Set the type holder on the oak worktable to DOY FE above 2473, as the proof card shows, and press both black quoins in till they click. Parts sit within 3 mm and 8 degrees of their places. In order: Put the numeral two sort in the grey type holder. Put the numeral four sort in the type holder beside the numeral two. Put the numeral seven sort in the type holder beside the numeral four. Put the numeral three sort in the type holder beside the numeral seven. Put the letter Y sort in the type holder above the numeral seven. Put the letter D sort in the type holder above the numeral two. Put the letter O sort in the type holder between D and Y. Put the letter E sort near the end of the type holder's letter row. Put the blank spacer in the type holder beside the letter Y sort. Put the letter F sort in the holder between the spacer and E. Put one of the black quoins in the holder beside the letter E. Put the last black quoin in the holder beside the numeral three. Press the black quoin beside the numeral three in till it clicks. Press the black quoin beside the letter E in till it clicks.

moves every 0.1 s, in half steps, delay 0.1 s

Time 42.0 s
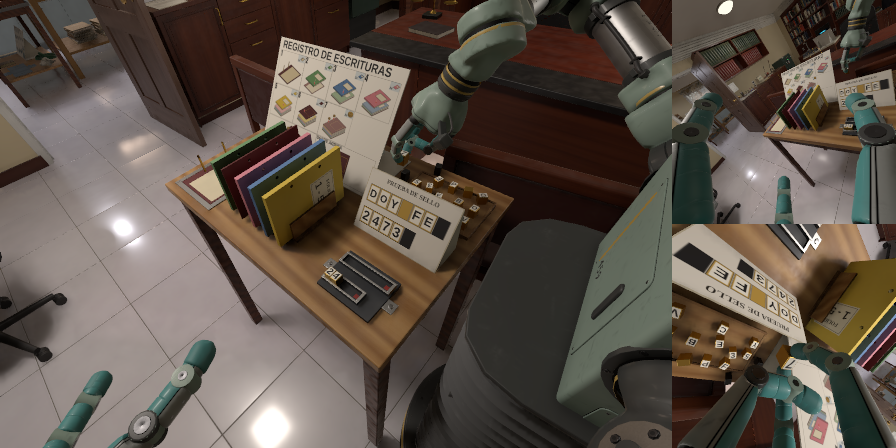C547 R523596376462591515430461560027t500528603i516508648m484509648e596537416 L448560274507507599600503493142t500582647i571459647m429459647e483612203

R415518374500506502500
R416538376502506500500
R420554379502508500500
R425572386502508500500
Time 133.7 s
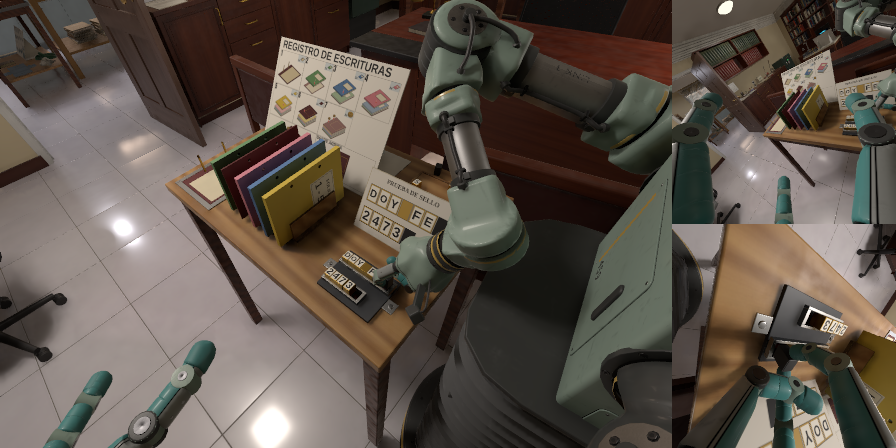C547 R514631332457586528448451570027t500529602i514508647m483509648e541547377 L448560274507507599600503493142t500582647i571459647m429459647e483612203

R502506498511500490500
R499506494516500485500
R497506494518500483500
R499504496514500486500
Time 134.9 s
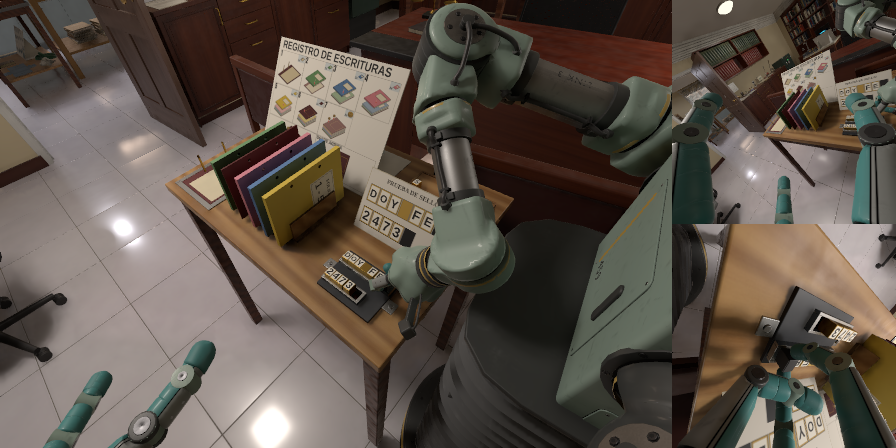C547 R514632332466586538442449564030t500529602i517509647m480511647e538546370 L448560274507507599600503493142t500582647i571459647m429459647e483612203

Ri503502499m498501500
Ri503502500m499501500
Ri503502500
hold
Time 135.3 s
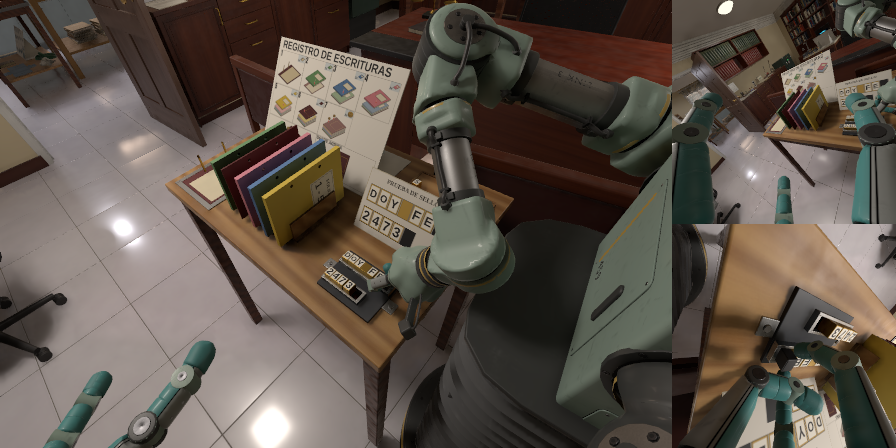C547 R514632332466586538442449564035t500529602i521512646m479512647e538546370 L448560274507507599600503493142t500582647i571459647m429459647e483612203

hold
hold
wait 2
R502484502
R504468501498504502500
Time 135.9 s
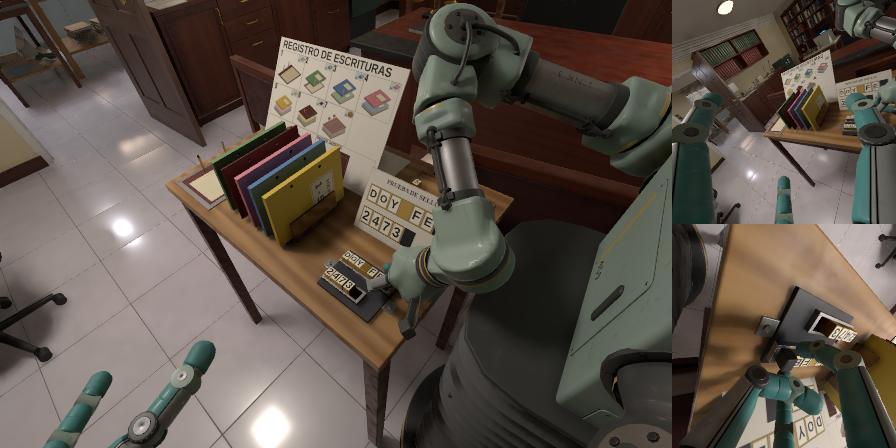C547 R514632332466586538442449564036t500529602i521512646m479512647e538546370 L448560274507507599600503493142t500582647i571459647m429459647e483612203

R515438506489522508500
R528412512476542512500
R543386528462566518500e560472588
R554372544455580521500e582470609
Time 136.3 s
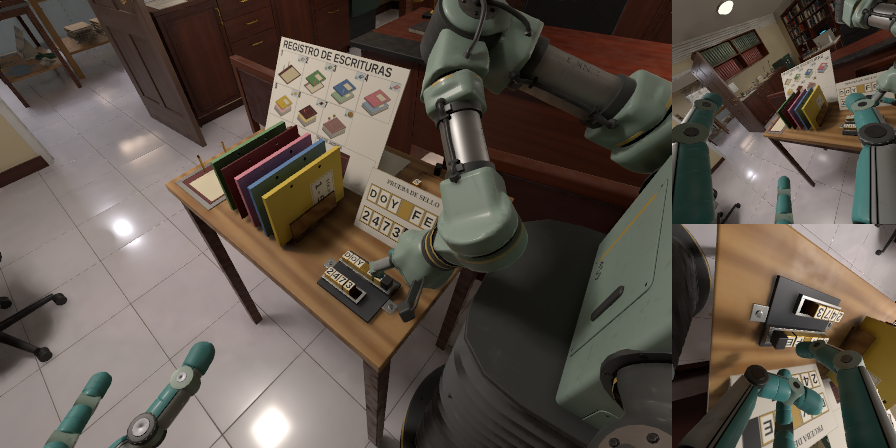C547 R517619333468588534460455580036t500529602i521512646m479512647e544540377 L448560274507507599600503493142t500582647i571459647m429459647e483612203

R563376567451588522500e600482624
R569390588451592524500e620492631
R572418612455594523500e635516637
R571448629459594521500
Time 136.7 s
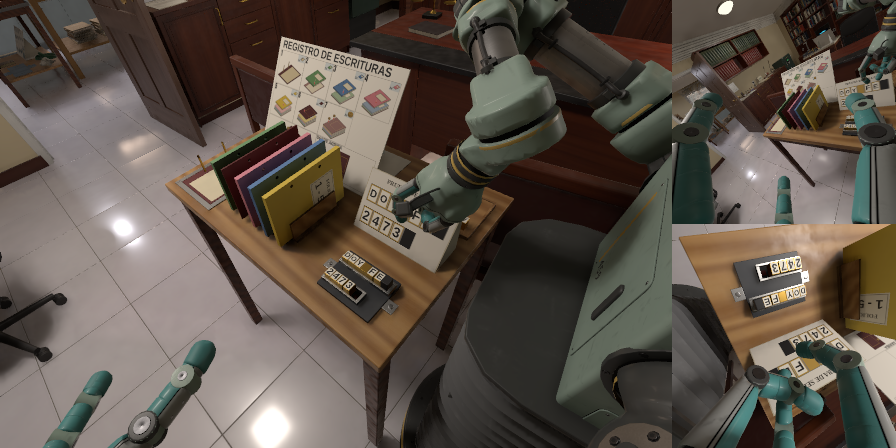C547 R528600347471593524515480597036t500529602i521512646m479512647e564538400 L448560274507507599600503493142t500582647i571459647m429459647e483612203

R567482641460594518500
R559508645464596516500
R555530645465598512500
R549546644468598505500
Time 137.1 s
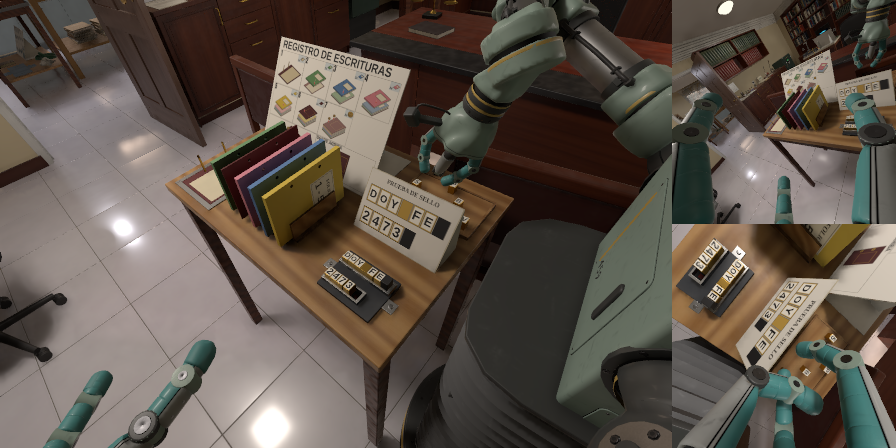C547 R538599371473595518567505575036t500529602i521512646m479512647e592550420 L448560274507507599600503493142t500582647i571459647m429459647e483612203

R544558641469598499500
R540566639471598494500
R538574636470600489500
R537578634472600486500
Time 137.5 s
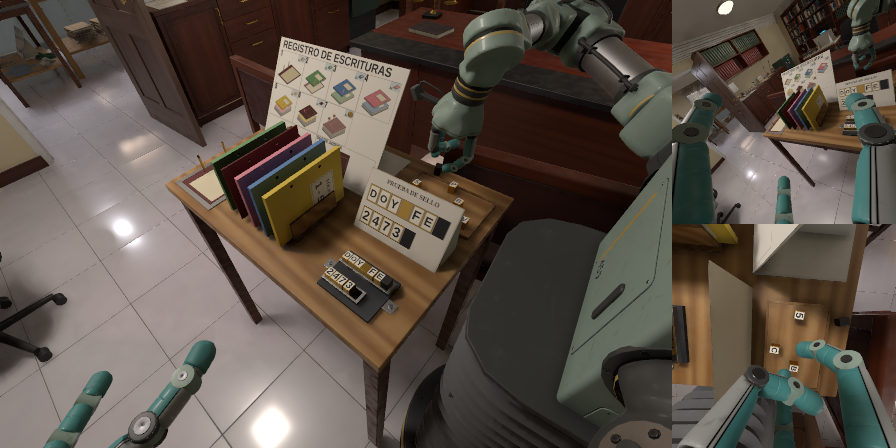C547 R546611396485598511597512522036t500529602i521512646m479512647e613563427 L448560274507507599600503493142t500582647i571459647m429459647e483612203

R536578628475598484500
R535574618479592485500
R528556591486572488500
R522538561493548491500
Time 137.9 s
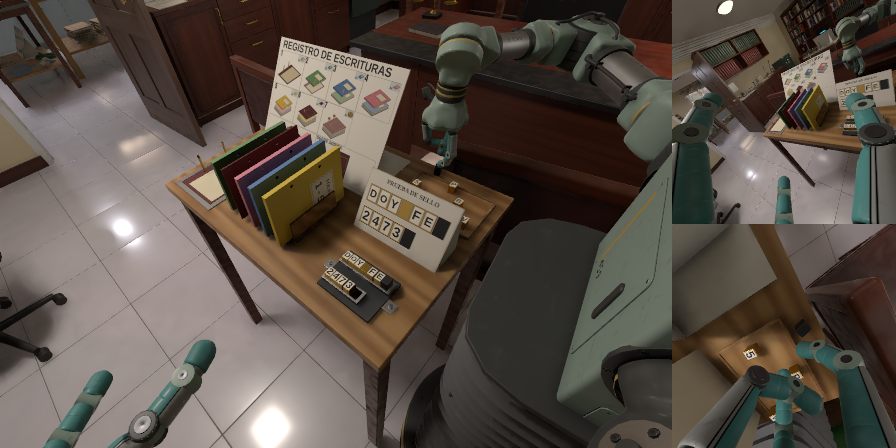C547 R552624416498600501594502467036t500529602i521512646m479512647e622572427 L448560275507507599600503493142t500582647i571459647m429459647e483612203

R513518530497524496500
R508506511500510498500
hold
hold
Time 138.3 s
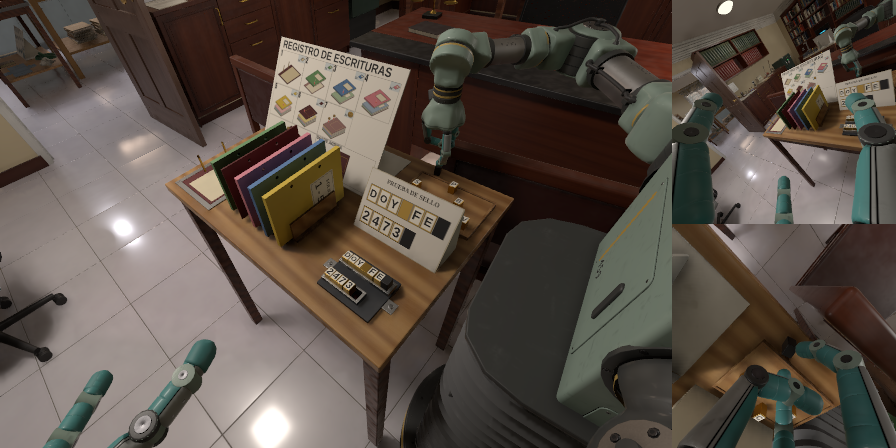C547 R553626420500600500590500456036t500529602i521512646m479512647e623573427 L448560274507507599600503493142t500582647i571459647m429459647e483612203

hold
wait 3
R500496498
hold
hold
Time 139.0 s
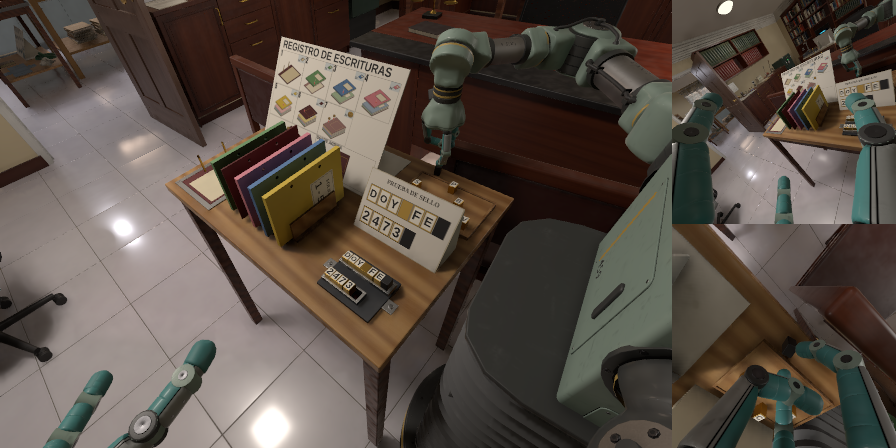C547 R553626420500600500590500457036t500529602i521512646m479512647e623573427 L448560274507507599600503493142t500582647i571459647m429459647e483612203

hold
hold
R504514499500506500500
R504530501500510500500
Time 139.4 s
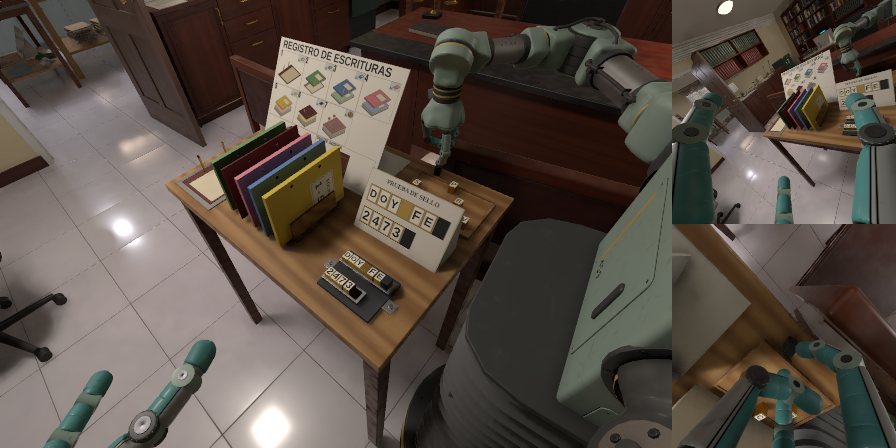C547 R553627420500600500590500456036t500529602i521512646m479512647e623573427 L448560274507507599600503493142t500582647i571459647m429459647e483612203

R504538501500510500500
R502534500
R502522500
R502514498
